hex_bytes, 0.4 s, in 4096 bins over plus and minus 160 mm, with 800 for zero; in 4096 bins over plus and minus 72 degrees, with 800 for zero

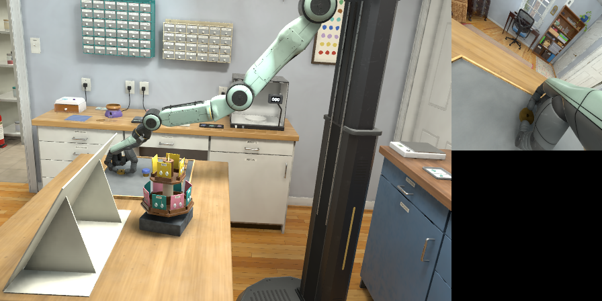R -380 590 1431, 0 100 -1, -98 0 19, 14, tips 23 32 129, 24 79 130, 8 52 82, -13 49 74. Base. Camera 601, 2 31 95, 100 -6 0

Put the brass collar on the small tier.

9D16465C68027FB765FFA8008008008008008008008087CB80080E7C9800800800
